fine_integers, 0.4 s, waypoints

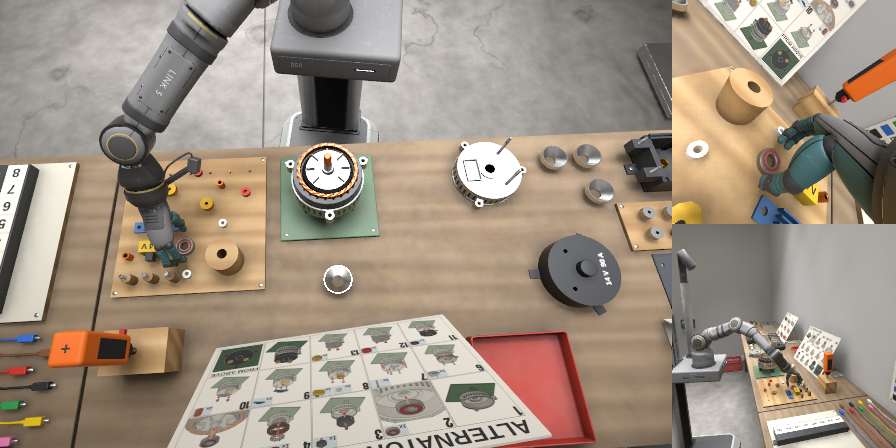R 612 -212 27, 0 0 -100, 99 14 0, 48, tips 13 9 104, 20 69 106, 6 69 105. Base. Camera 784 94 674, -35 -2 -94, -9 100 1
61230,-21175,2663,20550,23753,60,4785,1302,879,10448,1994,6906,10567,587,6942,10519,0,0,0

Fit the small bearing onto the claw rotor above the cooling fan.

61253,-21052,1288,20557,23751,66,4808,1309,854,10447,1992,6926,10568,584,6948,10514,-5,1,1
